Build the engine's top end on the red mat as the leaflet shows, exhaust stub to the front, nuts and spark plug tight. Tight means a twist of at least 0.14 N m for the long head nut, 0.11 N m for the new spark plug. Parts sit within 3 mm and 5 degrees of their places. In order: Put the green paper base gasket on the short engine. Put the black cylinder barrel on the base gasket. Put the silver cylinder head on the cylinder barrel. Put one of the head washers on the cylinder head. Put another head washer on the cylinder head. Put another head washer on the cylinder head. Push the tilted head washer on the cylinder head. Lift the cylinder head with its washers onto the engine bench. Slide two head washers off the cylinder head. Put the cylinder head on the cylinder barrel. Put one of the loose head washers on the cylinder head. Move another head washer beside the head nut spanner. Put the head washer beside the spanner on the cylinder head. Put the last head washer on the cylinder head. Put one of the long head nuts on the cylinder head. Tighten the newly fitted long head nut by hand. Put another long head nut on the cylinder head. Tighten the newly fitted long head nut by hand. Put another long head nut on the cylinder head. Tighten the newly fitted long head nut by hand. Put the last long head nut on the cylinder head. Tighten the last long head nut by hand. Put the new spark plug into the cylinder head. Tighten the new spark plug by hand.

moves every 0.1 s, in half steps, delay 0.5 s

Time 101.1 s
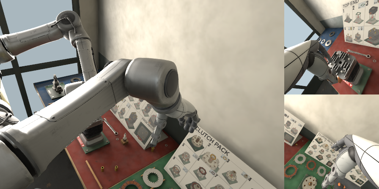C535 R532595345500600500581500559104t509490633i525612635m507613635r489613631e449560270 L451665437500600503511503401013t516470622i518428624m507453580r489456571e427573477

L450482591
L444480604
L445478606
L444478604
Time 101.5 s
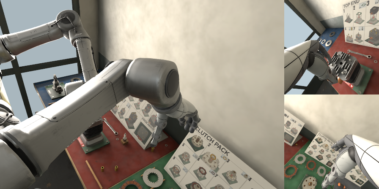C535 R532595345500600500581500559104t509490633i525612635m507613635r489613631e448560270 L449665440500600503511503401013t516470622i518428624m507453580r489456571e425571480

L444478604e402476575
L444478604499500502500e391476570
L445478605
L443478605
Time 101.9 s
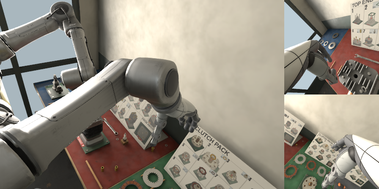C535 R532595346500600500581500559104t509490633i525612635m507613635r489613631e448560269 L439661461501600501511501401013t516470622i518428624m507453580r489456571e410566498

L443480605
L445480606
L445478605e373500531
L444478604500498500500e372500521
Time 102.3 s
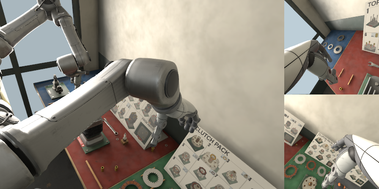C535 R532595345500600500581500559104t509490633i525612635m507613635r489613631e448560269 L428657482500600500511500401013t516470622i518428624m507453580r489456571e387562514

L444478604e371506514
L444478604e377514506
L445480605e385520501
L449480598e401520496
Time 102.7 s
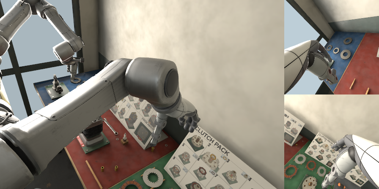C535 R532595346500600500581500559104t509490633i525612635m507613635r489613631e448560269 L418653501500600500511500401013t516470622i518428624m507453580r489456571e366561522

L456482585e421518492
L465486563e443514493
L474490545e464510495
L487492525
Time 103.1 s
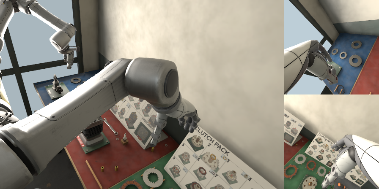C535 R532595345500600500581500559104t509490633i525612635m507613635r489613631e449560269 L406648526500600499511499401013t516470622i518428624m507453580r489456571e333564525

L494496508
hold
hold
L498498499
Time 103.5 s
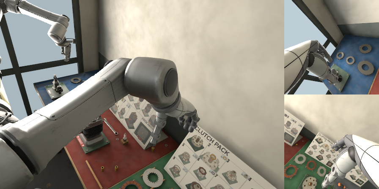C535 R531595346500600500581500559104t509490633i525612635m507613635r489613631e449560269 L399646539500600499511499401013t516470622i518428624m507453580r489456571e321567524

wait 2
R501498503502498496500
R511498510504496493500
R522498518506494488500
R533496531511492483500e530524500
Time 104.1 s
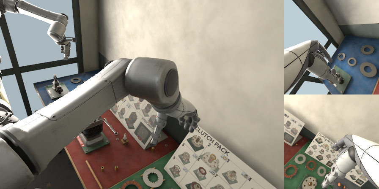C535 R532595346500600500581500559104t509490633i525612635m507613635r489613631e449560270 L398645541500600500511500401013t516470622i518428624m507453580r489456571e318567523

R539494545515488476500e537534499
R543488561518482469500e542538502
R543482577521478464500e546536506
R537476594526472459500e554540510
R524470614528464456500e561544516
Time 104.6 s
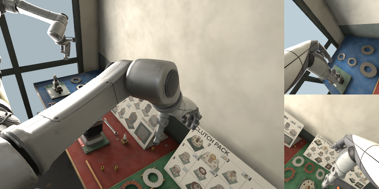C535 R535595349506600503579493561104t509490633i525612635m507613635r489613631e452562270 L398645541500600500511500401013t516470622i518428624m507453580r489456571e318567523

R509464629528458451500e564544524
R497474627526456450500
R489504607521456455500
R481534585516454456500e542530524
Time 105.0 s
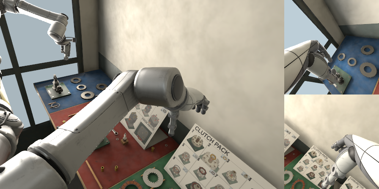C535 R546592363526595518566469569104t509490633i525612635m507613635r489613631e461570270 L398645541500600500511500401013t516470622i518428624m507453580r489456571e318567523

R467558573512448459500e534528525
R442568573511440461500e540528528
R432562591512434459500e561540548
R434544619514430456500e586548581
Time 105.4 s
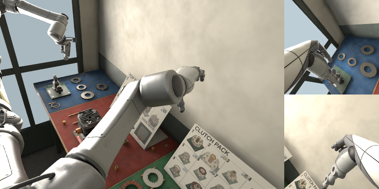C535 R549586389545578544529440575104t509490633i525612635m507613635r489613631e473578275 L398645542500600500511500401013t516470622i518428624m507453580r489456571e318567523

R437530638514428456500e599546613
R426534642509426457500e595540633 L499502502498500499500
R405550635502424458500e583530645
R388570620495422457500e569524653
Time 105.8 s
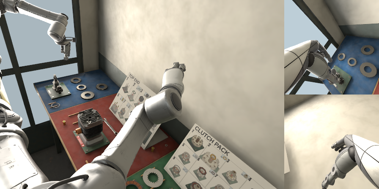C535 R541597406544560567482433572104t509490633i525612635m506613635r489613631e481584281 L398645541500600500511500401013t516470622i518428624m507453580r489456571e318567523

R378586601487420455500e554510661
R380600579480418456500e538500664
R390610560470420457500e523496663
R404612540464424456500e510492663
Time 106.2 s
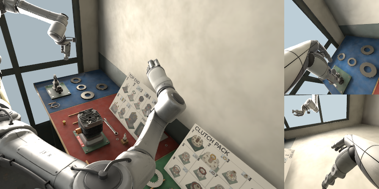C535 R526604435520543588431442544104t509490633i525612635m506613635r489613631e500592306 L398646542500600500511500401013t516470622i518428624m507453580r489456571e318567523

R424610521460428456500e496488656
R444600503457434457500e484484647
R464586490454440458500e474480637
R481568485454446458500e466480629
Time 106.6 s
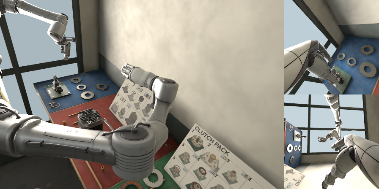C535 R501623455484550585404471499104t509490633i525612635m506613635r489613631e508593337 L398645542500600500511500401013t516470622i518428624m507453580r489456571e318567523

R496550482454454458500e463486614
R507534483458462460500
R513522484462468464500
R515510488467474469500
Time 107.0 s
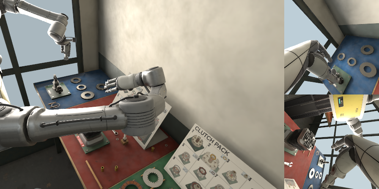C535 R486646458468577555410494457104t509490633i525612635m506613635r489613631e506590365 L398646542500600499511499401013t516470622i518428624m507453580r489456571e317567523

R515502488471480474500
R512498490478486477500
R508496493486492484500
R505496494491496491500
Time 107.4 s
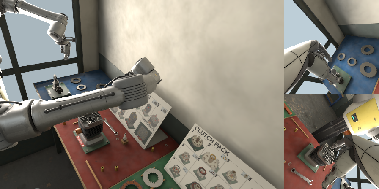C535 R486657453481596520427499431104t509490633i525612635m506613635r489613631e499587385 L398646542500600499511499401013t516470622i518428624m507453580r489456571e318567523

hold
hold
hold
hold
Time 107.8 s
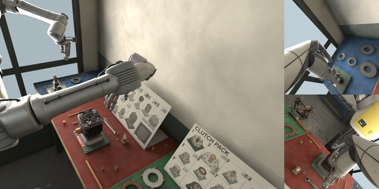C535 R490658451496600500437498423104t509490633i525612635m506613635r489613631e493584394 L398646542500600499511499401013t516470622i518428624m507453580r489456571e318567523

hold
hold
R497498494
hold
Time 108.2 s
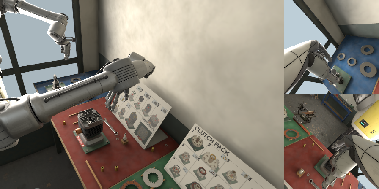C535 R491658451498600497437497422104t509490633i525612635m506613635r489613631e493584395 L398646542500600499511499401013t516470622i518428624m507453580r489456571e318567523

hold
R500498496
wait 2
Ri498500500m499491500r500497500
Ri496500500m499468493r499473500
Ri493500500m499444471r499442481
Ri494500500m501449453r500438454
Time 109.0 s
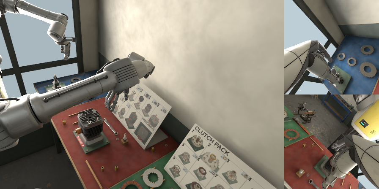C535 R490658450498600498437497422104t509490633i525612635m506613635r489613631e493584395 L398646542500600499511499401013t516470622i518428624m507453580r489456571e318567523

Rm502470455r501462446
Ri498501500r502487464
Rm500497490
Rm500499497r501500493
R499504497t501504501i500498501
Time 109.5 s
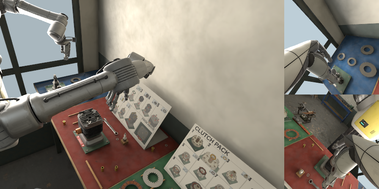C535 R490658450498600498437497422082t509490633i519612635m504565617r487567622e493584395 L398646542500600499511499401013t516470622i518428624m507453580r489456571e318567523

R500524496t501507501i500496501
R500552496t502510501i500493501
R500586496t502510500i500491500
R499610497t502509500i500490500
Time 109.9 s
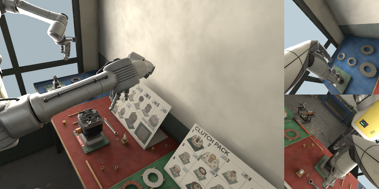C535 R490658450498600497437497422073t509490633i516611635m507547581r490542576e493584395 L398646542500600499511499401013t516470622i518428624m507453580r489456571e318567523

R499620497503498499500t502509497i500490498
R497618496t502509494i500490495
R498618495t503510491i500490492
R498614495t503510491i500490490
